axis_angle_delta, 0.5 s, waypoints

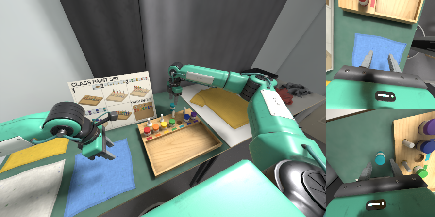R 642 -323 90, 1 0 -100, -100 -1 -1, 54. L 407 74 124, 1 -22 -98, -100 -1 -1, 46. Base. Camera 133 -33 532, 69 -29 -66, -39 -92 0

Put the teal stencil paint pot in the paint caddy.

right position: 0.2 0.1 -4.9; rotation: 0.16 0.35 -0.92 0.6; gripper: 4.8
left position: 0.0 0.0 0.0
base: 0.0 0.0 0.0
